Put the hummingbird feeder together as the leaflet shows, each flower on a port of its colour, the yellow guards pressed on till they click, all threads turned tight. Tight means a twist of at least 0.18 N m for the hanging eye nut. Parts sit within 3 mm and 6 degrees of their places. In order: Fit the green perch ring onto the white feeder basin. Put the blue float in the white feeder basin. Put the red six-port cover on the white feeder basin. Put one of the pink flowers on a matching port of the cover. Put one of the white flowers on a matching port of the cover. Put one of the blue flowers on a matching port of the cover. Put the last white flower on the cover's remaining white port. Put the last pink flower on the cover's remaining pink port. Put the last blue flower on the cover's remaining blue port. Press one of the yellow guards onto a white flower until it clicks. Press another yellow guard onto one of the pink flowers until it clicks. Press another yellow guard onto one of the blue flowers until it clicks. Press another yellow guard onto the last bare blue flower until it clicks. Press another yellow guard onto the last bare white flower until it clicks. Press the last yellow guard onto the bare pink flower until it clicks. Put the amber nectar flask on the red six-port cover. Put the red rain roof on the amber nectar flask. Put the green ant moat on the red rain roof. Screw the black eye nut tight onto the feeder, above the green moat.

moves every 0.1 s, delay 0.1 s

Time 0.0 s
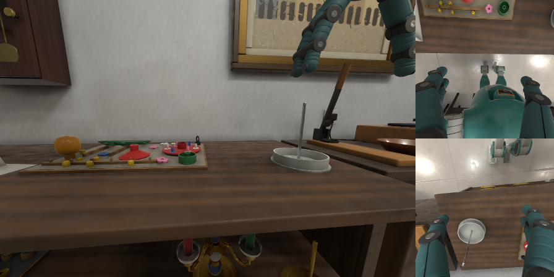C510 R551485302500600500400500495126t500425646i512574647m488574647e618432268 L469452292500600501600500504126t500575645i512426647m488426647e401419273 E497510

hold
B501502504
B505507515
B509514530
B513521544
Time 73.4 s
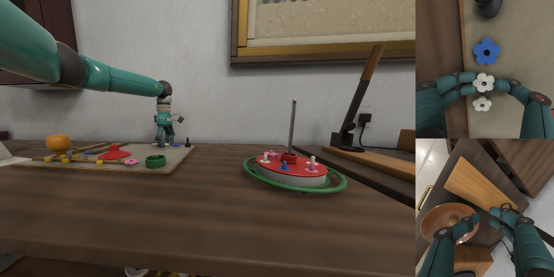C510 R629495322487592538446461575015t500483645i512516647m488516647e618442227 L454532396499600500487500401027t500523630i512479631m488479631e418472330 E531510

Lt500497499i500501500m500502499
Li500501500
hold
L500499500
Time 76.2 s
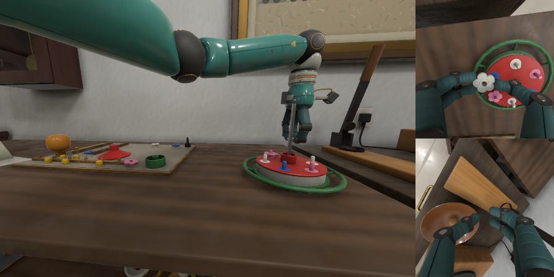C510 R629495322487592538446461575015t500483645i512516647m488516647e618442227 L560517339499600501473501404027t500523629i512479630m488479630e487470327 E531510

L498505473
L497503483500502500500
L498502490500502500500
L499502494
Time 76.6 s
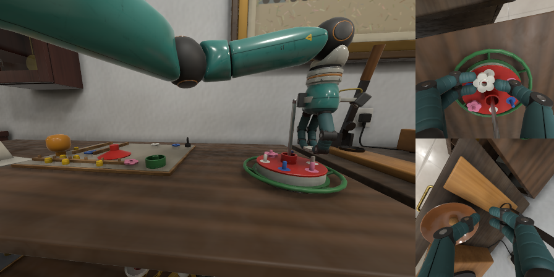C510 R629495322487592538446461575015t500483645i512516647m488516647e618442227 L561519326499600501468501405027t500523629i512479630m488479630e487472327 E531510

hold
L500500500499500500500
hold
hold
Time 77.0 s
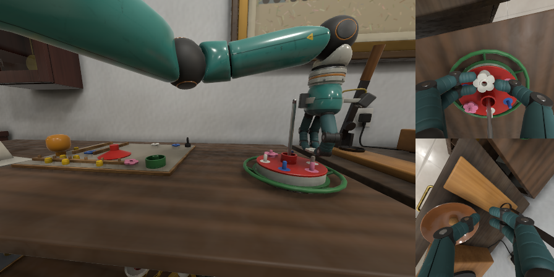C510 R629495322487592538446461575015t500483645i512516647m488516647e618442227 L560520325499600501467500406027t500523629i512479630m488479630e487473327 E531510

L499502500499500500500
L498505500
L499505500499500500500
L500503500
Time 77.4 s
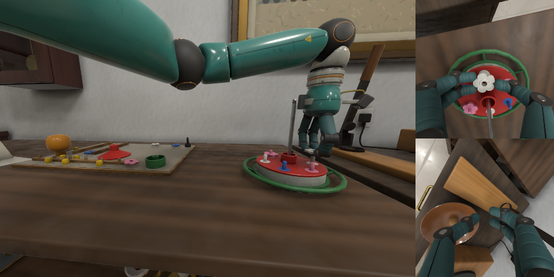C510 R629495322487592538446461575015t500483645i512516647m488516647e618442227 L560520325499600499467499406027t500523629i512479630m488479630e486473327 E531510

L500502500
L500503500
L500504500
L500505500
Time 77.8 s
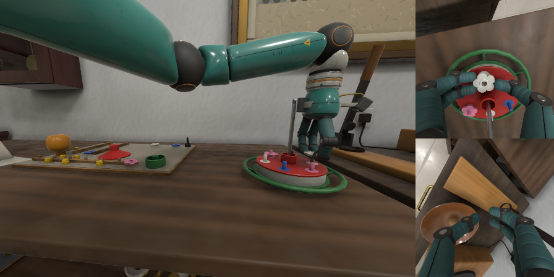C510 R629495322487592538446461575015t500483645i512516647m488516647e618442227 L560522325499600499467498406027t500523629i512479630m488479630e486474327 E531510

L500506500
L500507500
L500507500
L500505500
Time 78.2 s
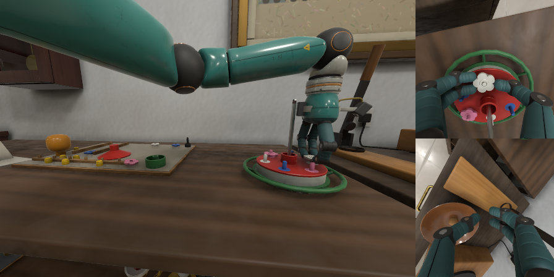C510 R629495322487592538446461575015t500483645i512516647m488516647e618442227 L560524325499600499467499406027t500523629i512479630m488479630e486475327 E531510

Lt500499500i500502499m500501500
hold
hold
Li500501500
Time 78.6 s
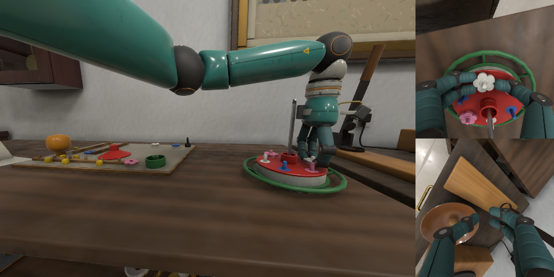C510 R629495322487592538446461575015t500483645i512516647m488516647e618442227 L560526325499600499467499406027t500524630i512479630m488479630e486476327 E531510

Lt500500499i500500501m500501500
Lt500501500i500498500m500498500
Lt500502500i500497500m500497500
Lt500502500
